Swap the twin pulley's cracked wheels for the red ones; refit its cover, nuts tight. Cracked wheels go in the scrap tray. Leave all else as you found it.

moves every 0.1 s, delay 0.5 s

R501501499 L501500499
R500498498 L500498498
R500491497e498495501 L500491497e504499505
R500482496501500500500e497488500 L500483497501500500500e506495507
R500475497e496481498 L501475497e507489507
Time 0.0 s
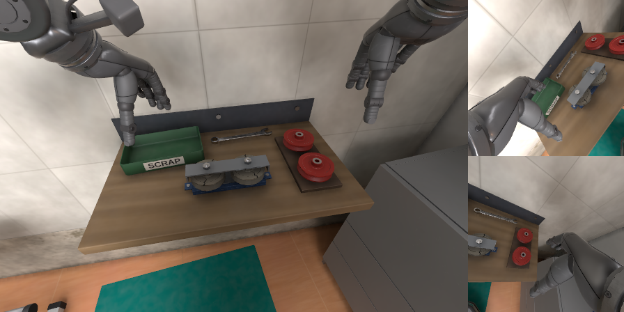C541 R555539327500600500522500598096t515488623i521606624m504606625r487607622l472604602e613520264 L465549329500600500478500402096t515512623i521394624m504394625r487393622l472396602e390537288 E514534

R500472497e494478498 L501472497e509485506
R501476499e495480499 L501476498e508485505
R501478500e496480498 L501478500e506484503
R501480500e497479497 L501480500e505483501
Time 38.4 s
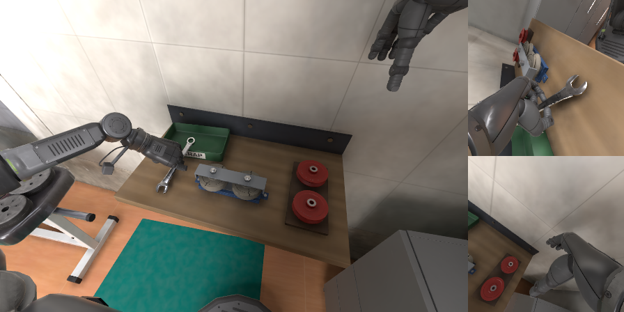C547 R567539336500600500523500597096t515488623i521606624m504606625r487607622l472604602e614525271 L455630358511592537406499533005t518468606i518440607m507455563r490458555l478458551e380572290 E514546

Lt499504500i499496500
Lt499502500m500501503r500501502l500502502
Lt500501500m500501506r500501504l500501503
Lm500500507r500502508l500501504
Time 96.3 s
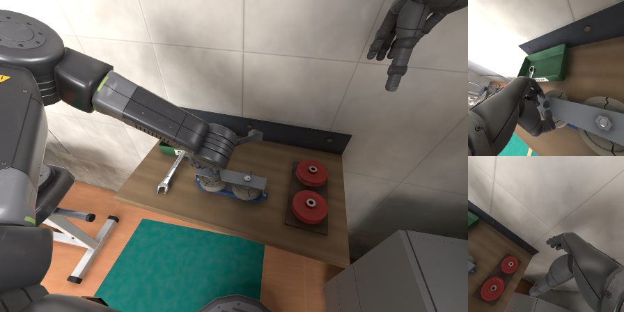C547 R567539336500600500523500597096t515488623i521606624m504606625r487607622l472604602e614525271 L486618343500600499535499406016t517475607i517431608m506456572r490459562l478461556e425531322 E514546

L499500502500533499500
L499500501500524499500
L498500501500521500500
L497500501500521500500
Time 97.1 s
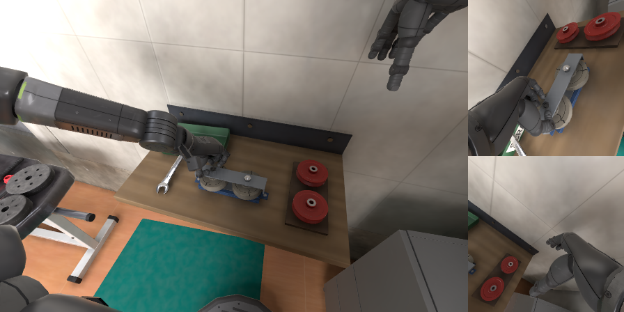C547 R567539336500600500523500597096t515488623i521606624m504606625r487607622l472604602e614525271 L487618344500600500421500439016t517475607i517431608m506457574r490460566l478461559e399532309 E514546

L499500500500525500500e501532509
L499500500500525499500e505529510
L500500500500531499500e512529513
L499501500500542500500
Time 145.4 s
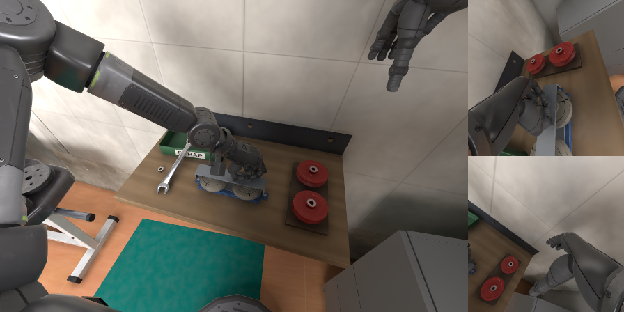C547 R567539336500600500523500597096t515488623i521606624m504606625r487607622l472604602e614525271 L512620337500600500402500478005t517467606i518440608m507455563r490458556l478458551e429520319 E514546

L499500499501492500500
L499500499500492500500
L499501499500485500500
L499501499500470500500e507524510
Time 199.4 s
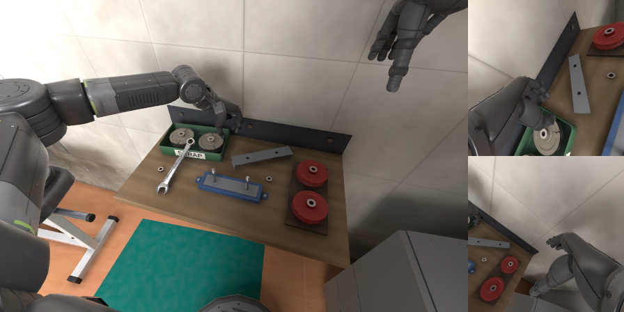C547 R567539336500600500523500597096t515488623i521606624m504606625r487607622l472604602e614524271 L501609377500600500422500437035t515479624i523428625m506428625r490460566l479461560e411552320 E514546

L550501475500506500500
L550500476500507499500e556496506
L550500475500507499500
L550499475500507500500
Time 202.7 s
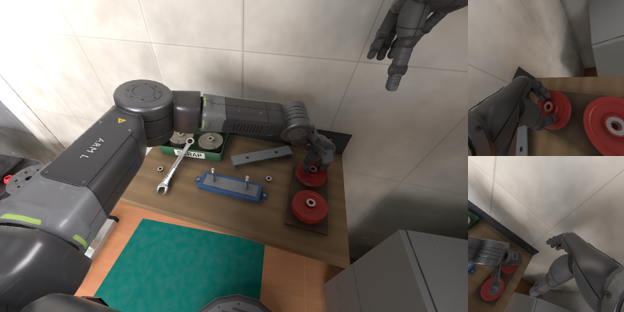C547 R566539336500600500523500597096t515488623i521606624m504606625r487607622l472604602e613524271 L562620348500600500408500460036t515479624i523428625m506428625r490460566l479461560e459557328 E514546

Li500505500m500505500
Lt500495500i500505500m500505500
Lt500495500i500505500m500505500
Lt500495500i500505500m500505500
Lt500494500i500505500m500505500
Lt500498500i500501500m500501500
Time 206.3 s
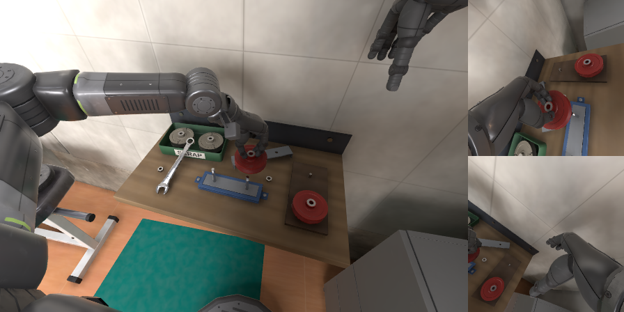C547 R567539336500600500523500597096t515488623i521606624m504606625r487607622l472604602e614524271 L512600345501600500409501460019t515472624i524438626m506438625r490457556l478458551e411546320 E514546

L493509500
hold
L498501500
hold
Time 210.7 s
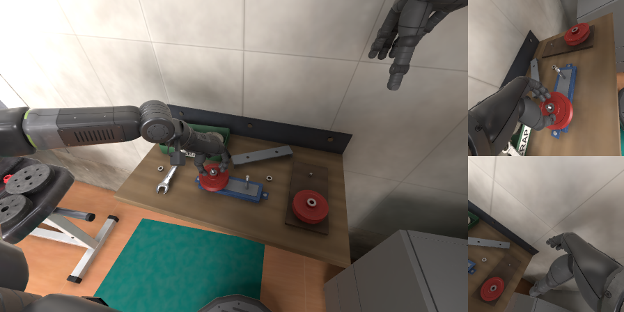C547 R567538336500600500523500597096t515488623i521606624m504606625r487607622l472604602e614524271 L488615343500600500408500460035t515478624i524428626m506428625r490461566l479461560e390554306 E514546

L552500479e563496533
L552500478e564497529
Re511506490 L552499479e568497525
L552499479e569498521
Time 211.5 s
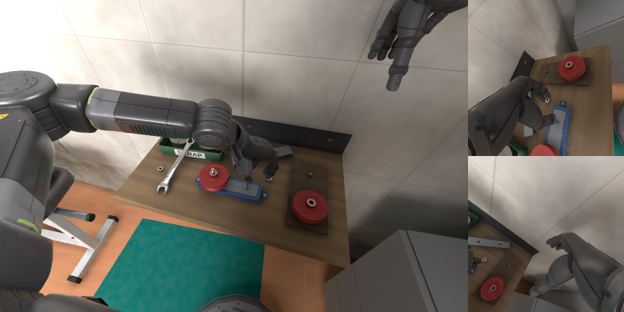C547 R567539336500600500523500597096t515488623i521606624m504606625r487607622l472604602e614525271 L522609331499600500408500460035t515478624i524428626m506428625r490460566l479461560e414551322 E514546

L528509487
L511512494
L500511499
hold
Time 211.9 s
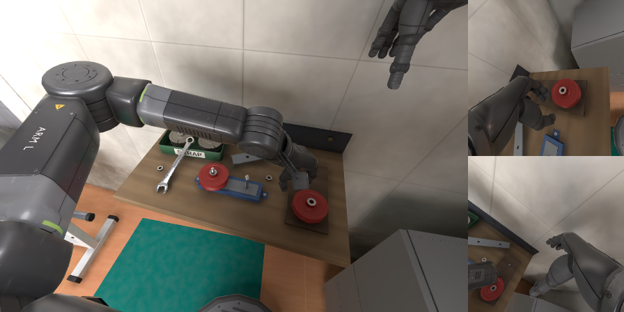C547 R567538336500600500523500597096t515488623i521606624m504606625r487607622l472604602e613524271 L543608323499600500408499460035t515478624i524428626m506428625r490460566l479461560e436549328 E514546

hold
hold
hold
hold
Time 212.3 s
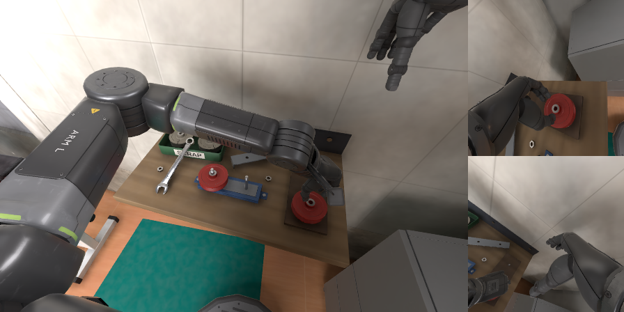C547 R566539336500600500523500597096t515488623i521606624m504606625r487607622l472604602e613524271 L553611319499600500409499460035t515478624i524428626m506428625r490460566l479461560e449551329 E514546

L499506499
L499511499
L499516499
L499517500
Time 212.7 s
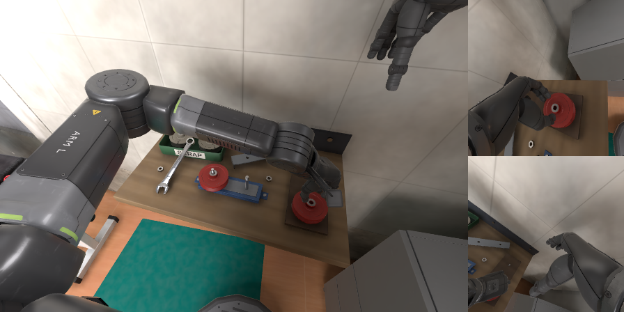C547 R567539336500600500523500597096t515488623i521606624m504606625r487607622l472604602e613524271 L553612319500600500409500460035t515478624i524428626m506428625r490460566l479461560e450552329 E514546

L499516500
L499513499e519506498
L499509499e519503498
Le516500499
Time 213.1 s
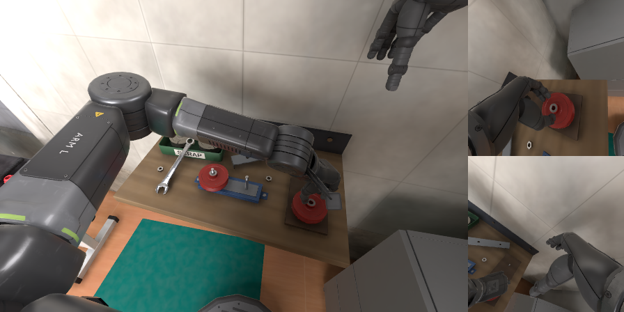C547 R567539336500600500523500597096t515488623i521606624m504606625r487607622l472604602e613524271 L553614319500600500408500460035t515478624i524428626m506428625r490460566l479461560e450554329 E514546

hold
hold
hold
Lt500495500i500505500m500505500
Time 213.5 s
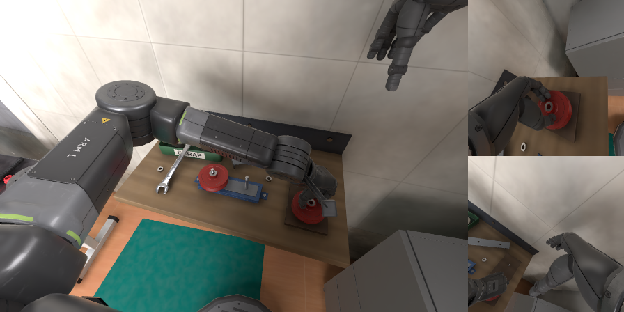C547 R567539336500600500523500597096t515488623i521606624m504606625r487607622l472604602e613524271 L554620319500600500408500460035t515478624i524428626m506428625r490460566l479461560e451557329 E514546

hold
Lt500495500i500506500m500505500
Lt500494500i500506500m500505500
L498502500i500506500m500505500
Lt500494500i500506500m500505500
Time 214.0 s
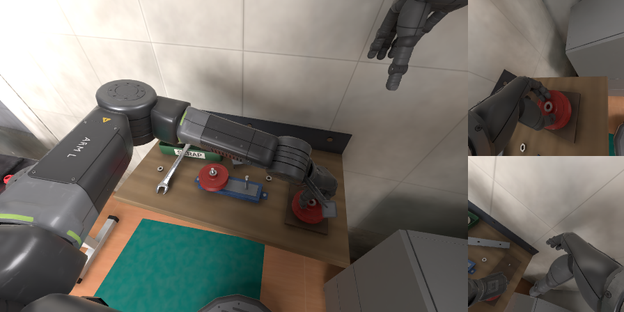C547 R567539336500600500523500597096t515488623i521606624m504606625r487607622l472604602e613524271 L554620319500600500408500460035t515478624i524428625m506428625r490460566l479461560e451557329 E514546

Lt500497500i500502500m500501500
Lt501494498i499502499m500502499l500500499
Lt501490497i499504498m500504498r500500497l500500498
Lt501487496i499506498m499506497l500500497
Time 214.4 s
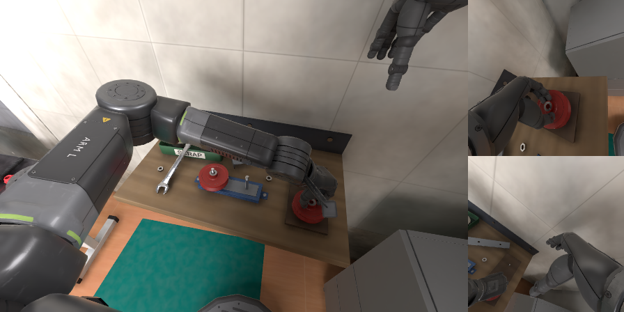C547 R567538336500600500523500597096t515488623i521606624m504606625r487607622l472604602e613524271 L554620319500600500408500460026t515475625i524435626m506434625r490460566l479461560e451557329 E514546

Lr500500497l501500497
Li499507498r500500497
Lm500506498r500500497l501499497
hold
Lr500500497l500500498
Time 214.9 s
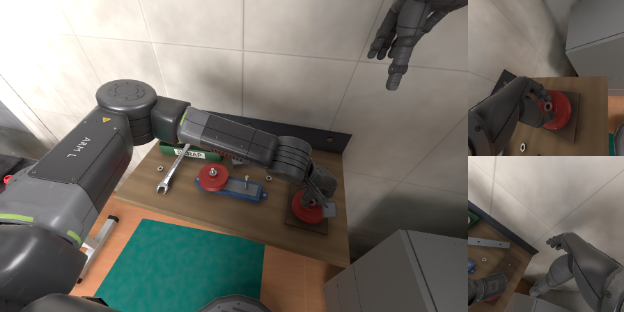C547 R567539336500600500523500597096t515488623i521606624m504606625r487607622l472604602e613524271 L554620319500600500408500460020t515472624i524437625m507436625r490460565l479461559e451557329 E514546

L498501500l500500498
L498494500r499499497l500500498
L498486500
L498476500
L497469500r500499499l500499499
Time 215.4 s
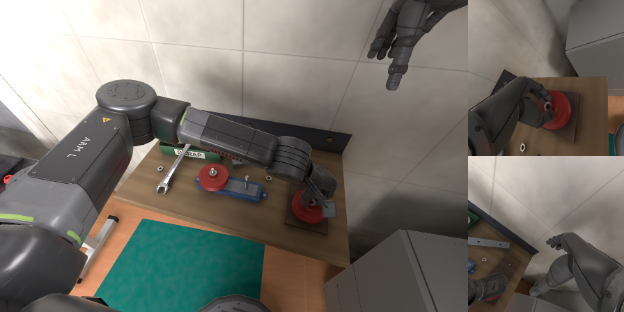C547 R567539336500600500523500597096t515488623i521606624m504606625r487607622l472604602e613524271 L554620319500600500408500460019t515471624i524438625m506437625r491460560l480460554e451557329 E514546

L494463501e511475498
L487463504e504474498
L473472510r500499499l500499499e488481499
L459486516499500500500e475492499
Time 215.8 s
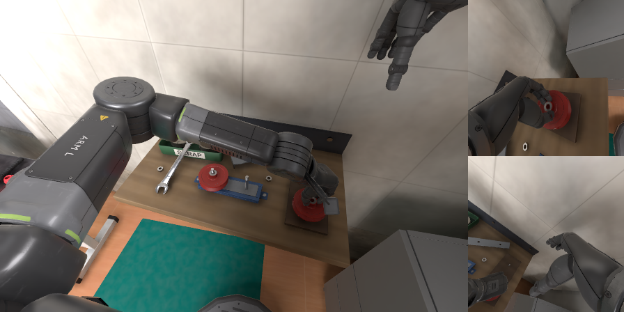C547 R567539336500600500523500597096t515488623i521606624m504606625r487607622l472604602e613524271 L554617319500600500409500460019t515471624i524438625m506437625r490459558l479460552e451556329 E514546

L450494521e467496497
Re512507489 L447497522e464498495
L448499521e465498493
L448501520e464500491
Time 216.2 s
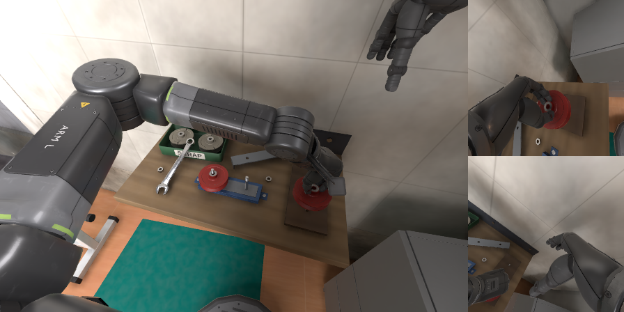C547 R566539336500600500523500597096t515488623i521606624m504606625r487607622l472604602e613524271 L551603321500600501409500460019t515471624i524438625m506437625r490459557l479459552e448548329 E514546

L452496520
L455499518
L469505512
L483510506
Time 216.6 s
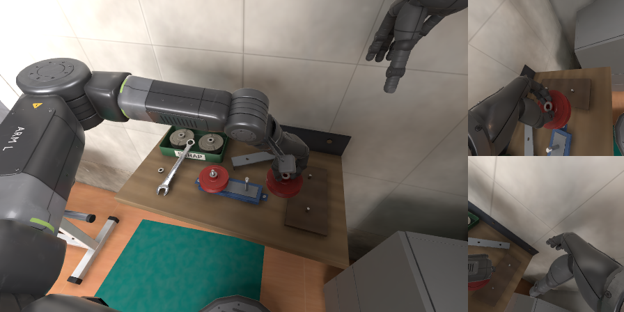C547 R567539336500600500523500597096t515488623i521606624m504606625r487607622l472604602e614524271 L532601328500600500409500460019t515471624i524438625m506437625r490458556l478458551e429546326 E514546

L494509501
L498504500
hold
hold
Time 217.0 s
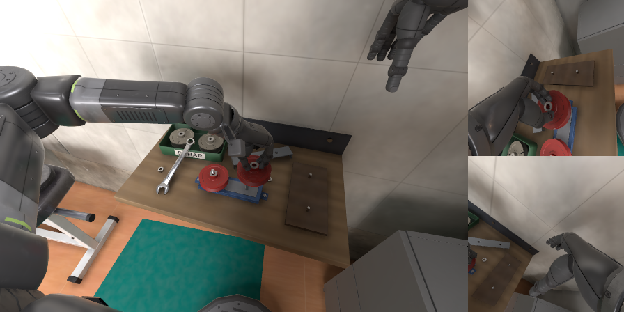C547 R567539336500600500523500597096t515488623i521606624m504606625r487607622l472604602e614525271 L514600336500600500409500460019t515471624i524438625m506437625r490458556l478458551e411547320 E514546

hold
L498504500
L498508500
L498510500
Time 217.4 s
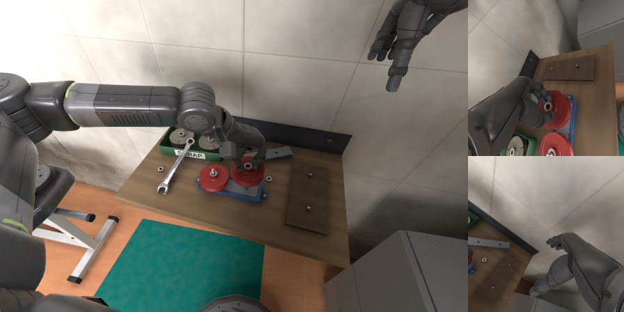C547 R567539336500600500523500597096t515488623i521606624m504606625r487607622l472604602e614525271 L512603336500600500409500460019t515471624i524438625m506437625r490458556l478458551e408549318 E514546

L499510500
L499510500
L498511500
L498514500
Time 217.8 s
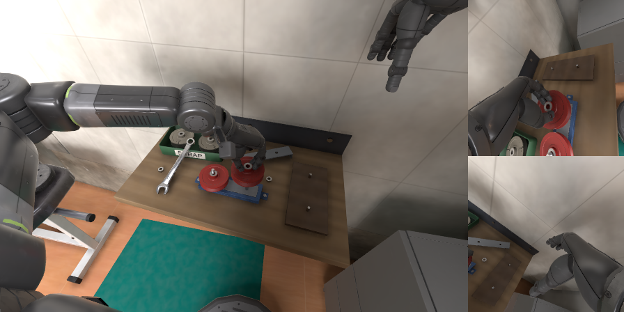C547 R567539336500600500523500597096t515488623i521606624m504606625r487607622l472604602e614525271 L512603336500600500409500460019t515471624i524438625m506437625r490458556l478458551e408549319 E514546

L498520500
L498523499
L498523500e516507508
L499519500e515505508
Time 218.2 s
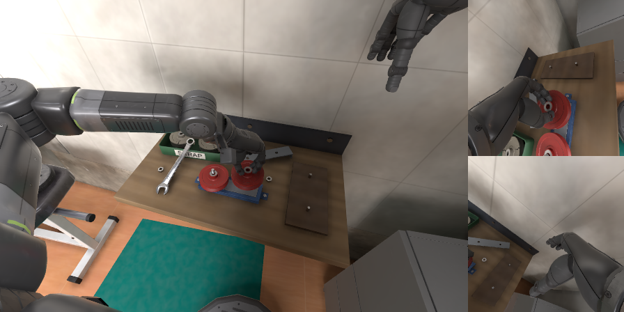C547 R567539336500600500523500597096t515488623i521606624m504606625r487607622l472604602e614525271 L512607336500600500409499460019t515471624i524438625m506437625r490458556l478458551e408551319 E514546

L499514500e516503508
hold
hold
hold
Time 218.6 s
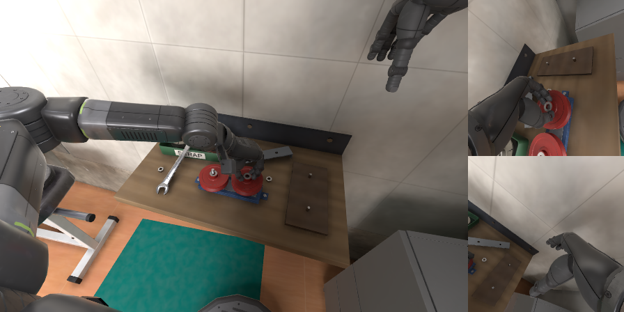C547 R567539336500600500523500597096t515488623i521606624m504606625r487607622l472604602e614525271 L512615336500600500409499460019t515471624i524438625m506437625r490458556l478458551e408555319 E514546

L498501500
hold
L498502500
hold
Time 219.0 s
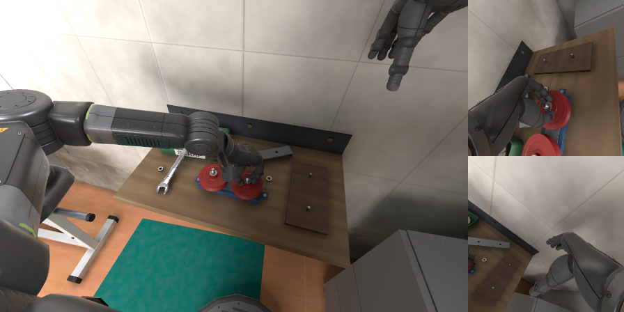C547 R567539336500600500523500597096t515488623i521606624m504606625r487607622l472604602e614524271 L512619336500600500409500460019t515471624i524438625m506437625r490458556l478458551e409556319 E514546

hold
Lt500494499i499503499m500503499
Lt500501500i500501500m500501500
Li500499500m500499500
Lt500502500i500498500m500498500
L498503500t500502500i500497500m500497500
Lt500503500i500497500m500497500
Lt500509500i500489500m500490500r500501504l500501503
Lt500515500i500482500m500484500
Lt500516499i500481499m500483499r500503504l501502506
Lt500513499i499485499m500487499r500501505
Lt500503500l500500503
Lt500497500m500496500r500499505l500500503
Lt500490501i500505501m500503501r500499502l500500502
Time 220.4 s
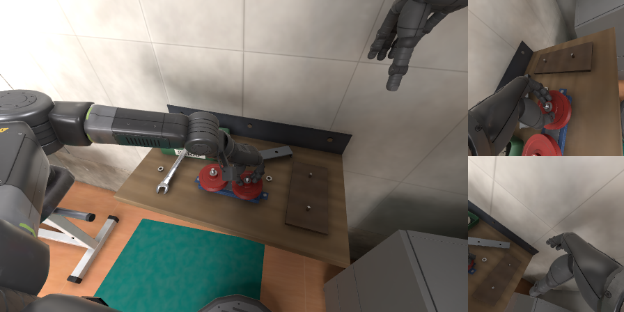C547 R567539336500600500523500597096t515488623i521606624m504606625r487607622l472604602e614524271 L512619337500600500409500460027t515475624i524434625m506432625r490458557l478459551e409556320 E514546

Lt501486500i500509501m500507501r500499498l501500499
Lt501486499i500509500m500508500r500500497
L498502500i500506500m500506500r500500497
Lt500493499i500506500m500505500r500500497l500500498
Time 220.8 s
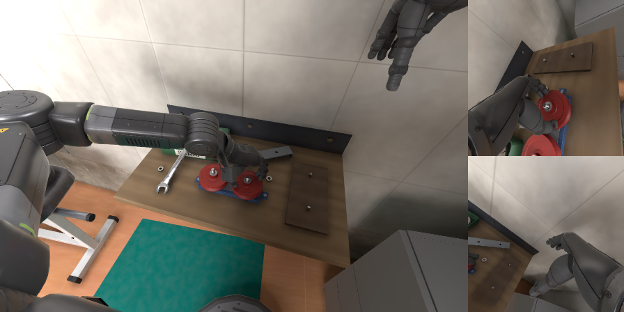C547 R567539336500600500523500597096t515488623i521606624m504606625r487607622l472604602e614524271 L512619337500600500409500460061t515491624i523414624m506416624r490460563l479461557e409556320 E514546

Lt499500500i500504500l500500498
Lt499510501i501499500m500498500r500500502l500500502
Ll500500503
L498498500t500508501i501497501m500497501
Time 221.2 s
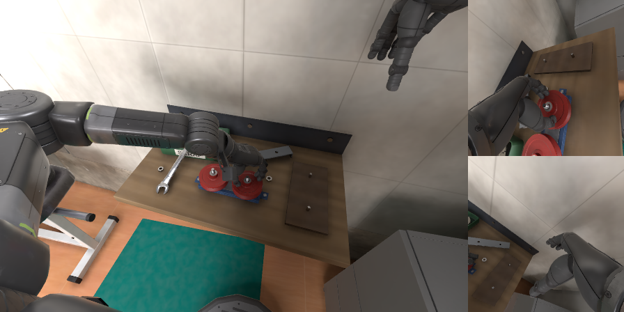C547 R567539336500600500523500597096t515488623i521606624m504606625r487607622l472604602e614524271 L512619337500600500409500460044t515480624i523421625m506421625r490459563l479460557e409556320 E514546

L498490500t500505501r500500502l500500502
L500481502501498499500t500502500r500500502
L501473505501493499500l500501501
L505477514500482500500t500499500i500501500
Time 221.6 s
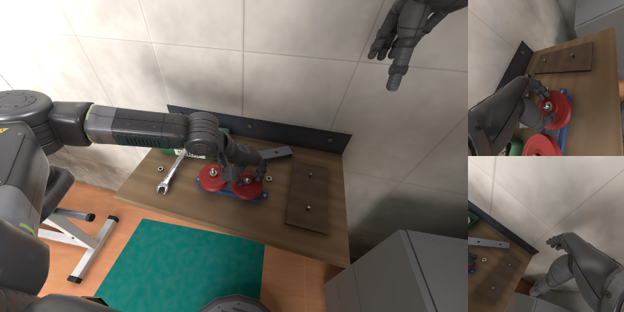C547 R567539336500600500523500597096t515488623i521606624m504606625r487607622l472604602e614524271 L512619337500600500409500460038t515477623i523424625m506425625r491460561l479460556e409556319 E514546

L510486527500467500500
L514497537500456500500e550496520
L517500541500451500500e561497521
L517501540500451500500e567497519
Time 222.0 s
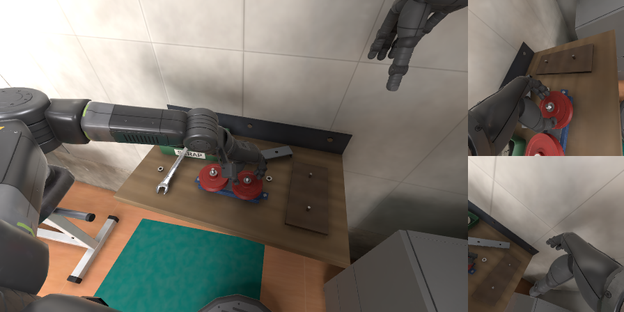C547 R567539336500600500523500597096t515488623i521606624m504606625r487607622l472604602e614524271 L512615337500600500409500459049t515485624i524421626m506422626r491460565l479460559e409555319 E514546

L516501540501451500500e573501516
L515501538501453500500e575502511
L514504535501456500500e575504506
L510511526501466500500e563506501
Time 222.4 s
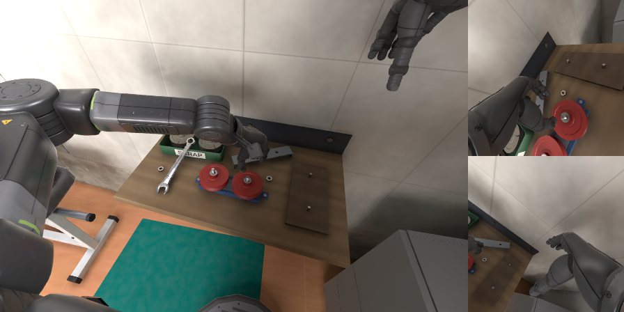C547 R567539336500600500523500597096t515488623i521606624m504606625r487607622l472604602e614524271 L516609346500600500431500428048t515485624i524422626m506422626r491460566l479461560e416553323 E514546

L505522516501479501500e549511499
L501527507500490501500
L499527502
L499519500
